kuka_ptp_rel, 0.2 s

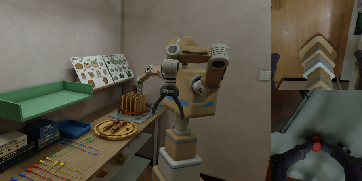R joints 71 92 -127 55 -37 17 -101, 87 -794 36, -4 -20 -98, -98 20 0, 12, tips 0 -14 146, 0 14 147. L joints 157 45 -141 105 -84 41 -88, 335 400 376, 0 0 -100, 77 -64 0, 126, tips 0 75 146, 0 -74 147. Torso joints 556. Base. Camera 766 1233 716, -29 -93 -24, -95 30 2

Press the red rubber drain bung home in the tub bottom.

R: PTP_REL {A1 2.61, A2 3.40, A3 5.67, A4 2.11, A5 -7.16, A6 -3.58, A7 -5.37}
R: GRIP(0.0)
L: PTP_REL {A1 0.04, A2 0.04, A3 0.00, A4 0.05, A5 -0.02, A6 -0.01, A7 0.01}
